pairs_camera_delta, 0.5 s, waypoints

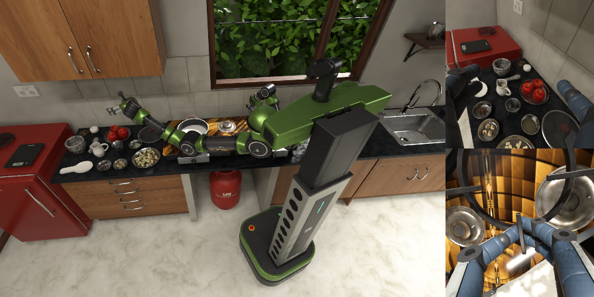R 220 -244 1594, 2 61 80, 86 40 -32, 0, tips 0 -6 143, 12 5 147, -12 8 146. L -620 -248 1333, -84 -2 54, 42 -65 63, 97, tips 0 58 145, 12 -56 147, -12 -56 146. Base. Camera 1982, -1 -71 -71

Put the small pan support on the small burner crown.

R: position x=-142 y=-5 z=-5 rotation rx=-3.9 ry=-7.6 rz=-8.1 thumb thumb_x=+0 thumb_y=+18 thumb_z=-10 index index_x=+0 index_y=-23 index_z=-14 middle middle_x=+0 middle_y=-22 middle_z=-12 | L: position x=+0 y=-1 z=+0 rotation rx=+0.1 ry=-0.1 rz=+0.0 thumb thumb_x=+0 thumb_y=+0 thumb_z=+0 index index_x=+0 index_y=+0 index_z=+0 middle middle_x=+0 middle_y=-1 middle_z=+0 | base forward=+0 left=+0 turn_left=+0.0
